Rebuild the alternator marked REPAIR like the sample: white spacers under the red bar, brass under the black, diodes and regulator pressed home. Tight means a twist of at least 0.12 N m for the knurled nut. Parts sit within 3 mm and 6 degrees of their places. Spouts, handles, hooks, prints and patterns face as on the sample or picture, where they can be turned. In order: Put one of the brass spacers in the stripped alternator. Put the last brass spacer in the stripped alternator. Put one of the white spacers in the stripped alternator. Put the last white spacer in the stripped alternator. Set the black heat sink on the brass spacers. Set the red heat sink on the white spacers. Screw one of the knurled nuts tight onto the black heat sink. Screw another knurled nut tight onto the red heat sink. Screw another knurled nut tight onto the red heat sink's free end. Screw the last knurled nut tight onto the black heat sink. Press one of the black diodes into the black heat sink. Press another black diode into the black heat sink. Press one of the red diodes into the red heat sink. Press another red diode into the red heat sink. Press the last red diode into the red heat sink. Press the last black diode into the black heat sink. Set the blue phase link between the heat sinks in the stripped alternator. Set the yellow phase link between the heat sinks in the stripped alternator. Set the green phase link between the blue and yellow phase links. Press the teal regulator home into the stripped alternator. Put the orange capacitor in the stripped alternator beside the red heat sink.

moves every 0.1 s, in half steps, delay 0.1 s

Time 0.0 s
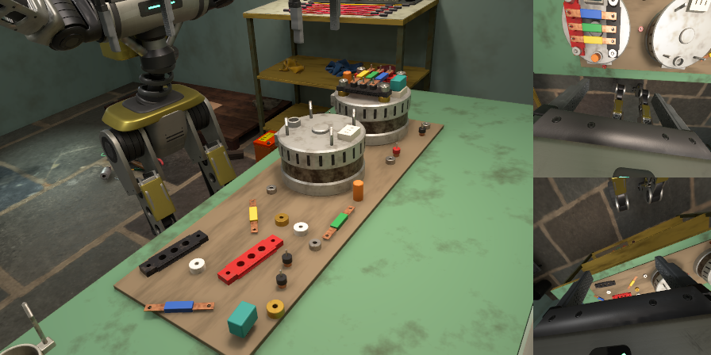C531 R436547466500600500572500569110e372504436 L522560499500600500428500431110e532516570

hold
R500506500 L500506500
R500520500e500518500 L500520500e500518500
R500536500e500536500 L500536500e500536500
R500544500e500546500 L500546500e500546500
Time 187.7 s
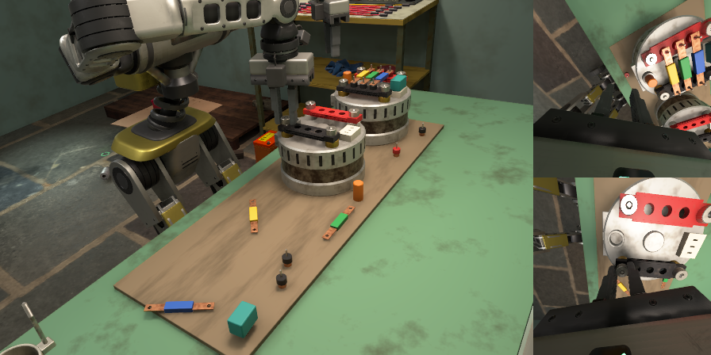C531 R501588450500600500587500450019e441525411 L532578522500600500522500402029e538540593

R500500500500610500500
R500500500500610500500e497476510
R500500500500608500500
R500498500500608500500
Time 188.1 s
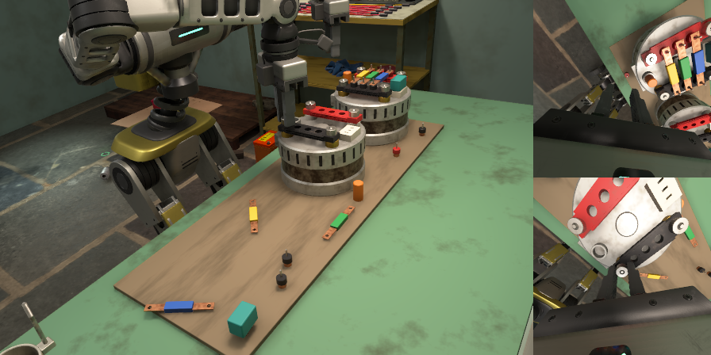C531 R501588450499600500513500401019e441520413 L532578522500600499522500402029e538540593

R500498500500610500500
R500498500500610500500e497472516
R500498500500610500500
R500498500500610500500
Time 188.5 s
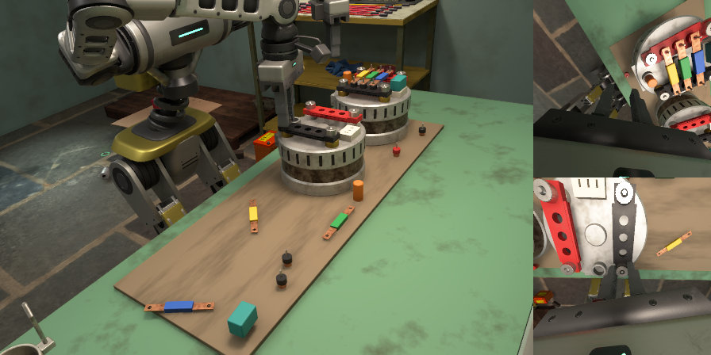C531 R501588450499600500445500417019e440515416 L532578522500600499522500402029e538540593

R500498500500610500500
R500498500500608500500
R500498500500608500500
R500498500500610500500e501468527
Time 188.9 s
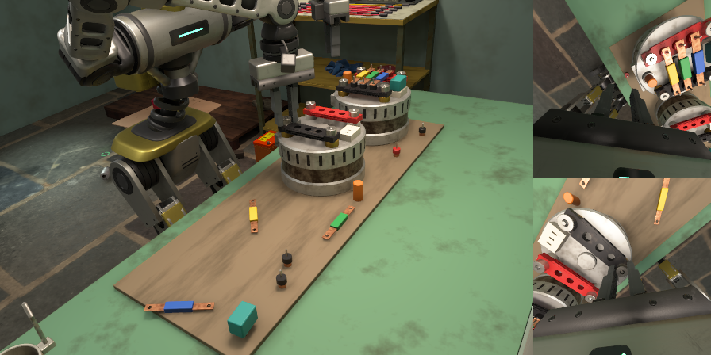C531 R501588450500600501400500493019e440510419 L532578522500600500522500402029e538540593

R500498500500610500500
R500498500500610500500
R500498500500608500500
R502498501500602500500
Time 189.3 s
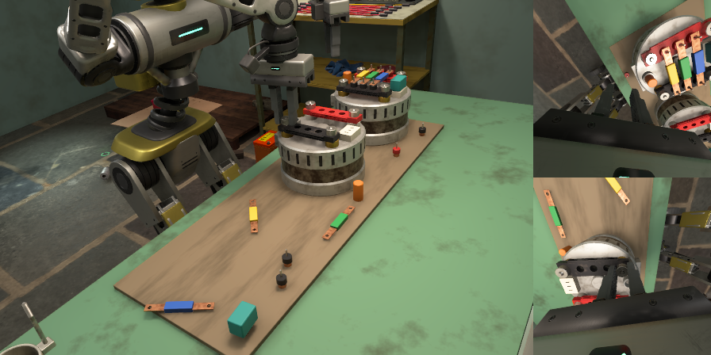C531 R501588450500600500420500560019e440503426 L532578522500600500522500402029e538540593

R502498501500564500500
R500498500500522500500
hold
R500498500500500500500
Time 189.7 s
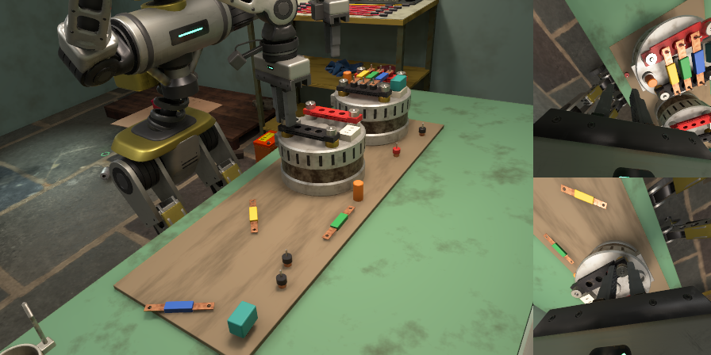C531 R501588450500600500441500581019e440501428 L532578522500600500522500402029e538540593

R502498501500500500510
R502498501500500500507
hold
hold
R498500499500492500500
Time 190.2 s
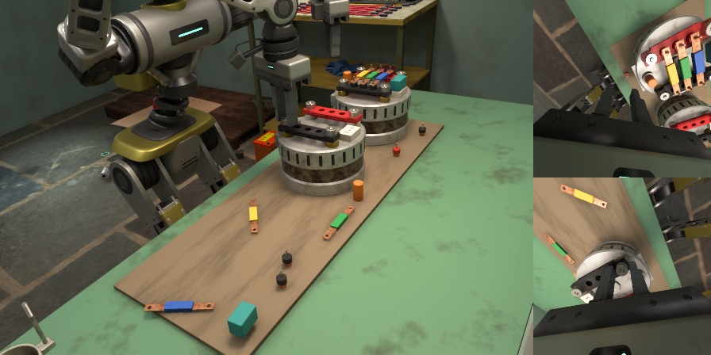C531 R501588450500600500441500581026e440501428 L532578522500600499522500402029e538540593

R498500499500454500500
R500502500500412500500
R500502500500394500500
R500500500500390500500
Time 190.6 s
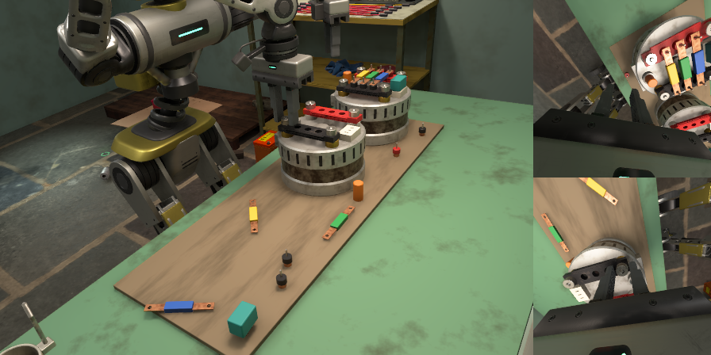C531 R501588450500600500412500548026e440506423 L532578522500600499522500402029e538540593

R500500500500390500500
R500500500500390500500e501524480
R500500500500390500500
R500500500500390500500
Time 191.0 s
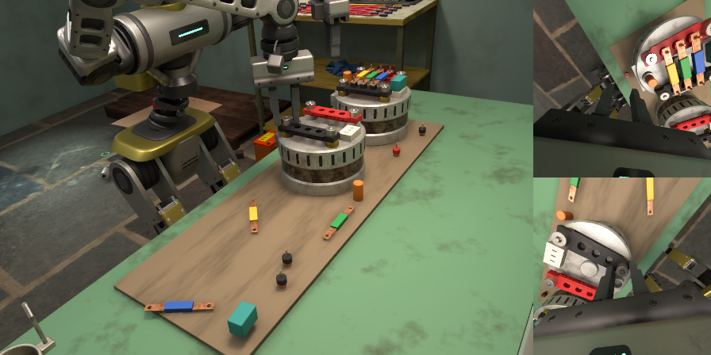C531 R501588450500600501409500459026e440512418 L532578522500600499522500402029e538540593

R498500499500390500500
R500500500498390499500
R500500500498390499500
R500500500500390500500e502520488
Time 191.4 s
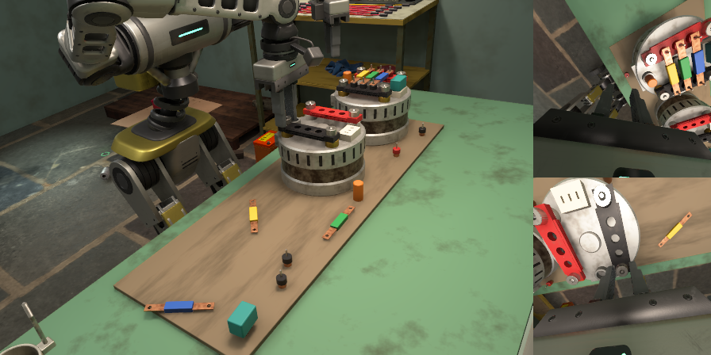C531 R501588450500600500459500409026e440518414 L532578522500600499522500402029e538540593

R500500500500390500500
R500500500500390500500
R500502500500390500500
R500500500500390500500e501518493
